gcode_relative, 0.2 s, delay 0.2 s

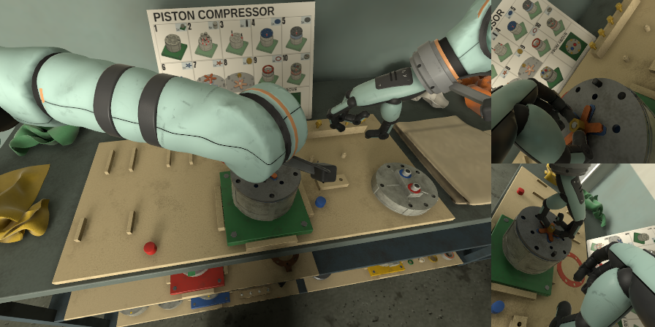R 473 -184 199, 0 0 -100, 34 94 0, 18, tips 14 18 90, 14 61 91, 5 37 63. L 454 -39 136, -1 0 -100, -99 11 1, 4, tips 14 -27 91, 15 -50 92, 5 -36 62. Base. Head -1 37. Camera 207 -3 459, 63 -1 -78, -2 -100 0

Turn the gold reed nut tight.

T1 G91 G1 X0.5 Y0.6 Z-0.1 A0.0 B0.0 C0.0 S18.4
T2 G91 G1 X0.7 Y1.0 Z0.2 A0.3 B0.0 C0.2 S0.3
T2 M100 (thumb) 0.7 -4.7 -1.5
T2 M100 (index) 0.7 0.4 -2.2
T2 M100 (middle) 0.0 0.2 -2.3
